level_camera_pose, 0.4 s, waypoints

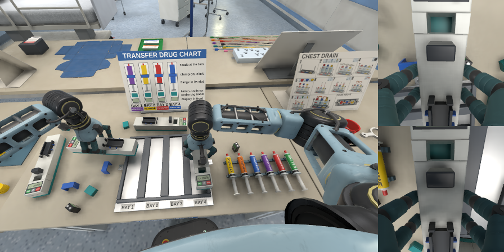R 42 516 269, 5 100 4, -99 5 -9, 50, tips 19 -33 130, 19 33 131, -19 33 131, -19 -33 131. L -344 508 301, 2 100 2, 6 -3 100, 50, tips 19 32 130, 19 -33 131, -19 -33 131, -19 32 131. Base. Camera 610, 0 79 61, 100 0 0
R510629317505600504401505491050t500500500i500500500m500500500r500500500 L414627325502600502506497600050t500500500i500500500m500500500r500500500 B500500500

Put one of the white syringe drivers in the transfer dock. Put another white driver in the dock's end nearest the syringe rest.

R508633316505600504400505493034t500520495i500467489m500467489r500531490 L420626322501600504470497595034t500482496i500532490m500532490r500469490
